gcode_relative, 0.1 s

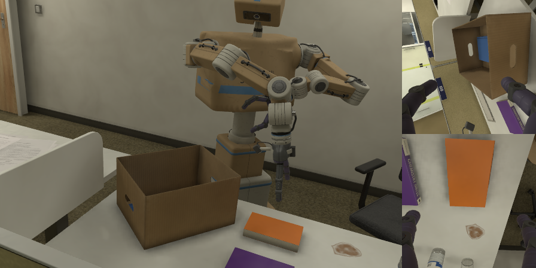R 566 -167 186, 14 14 -98, -71 71 0, 126, tips 0 -74 146, 0 74 147. L 301 -156 318, 9 -89 -44, 3 44 -90, 86, tips 0 51 146, 0 -51 147. Camera 1368 -827 734, -85 38 -37, 38 92 8

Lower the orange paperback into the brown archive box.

T1 G91 G1 X0.0 Y-0.5 Z-0.1
T2 G91 G1 X0.1 Y-21.4 Z-4.4 A0.0 B0.6 C0.7 S85.8
